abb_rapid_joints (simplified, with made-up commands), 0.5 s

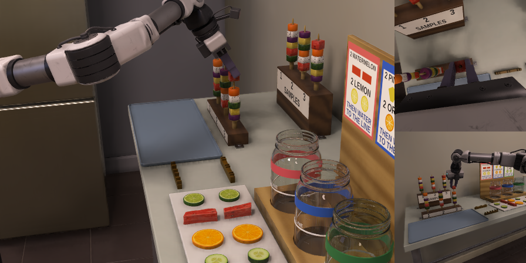R joints 29 103 -81 93 -101 80 54, 846 199 196, 50 11 -86, 23 -97 1, 23. Torso joints 623. Base. Camera 839 -1265 643, -6 92 -39, 100 5 -4
MoveAbsJ [28.8,103.0,-81.2,93.5,-101.3,79.6,53.9], v10, fine, tool0;
g_MoveTo 23.3;
Set_torso [623.4];
Set_base [0.0,0.0,0.0];

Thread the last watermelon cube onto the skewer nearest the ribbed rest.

MoveAbsJ [29.0,101.0,-83.4,94.8,-103.3,78.0,55.2], v60, fine, tool0;
g_MoveTo 21.1;
Set_base [-0.2,0.0,0.0];
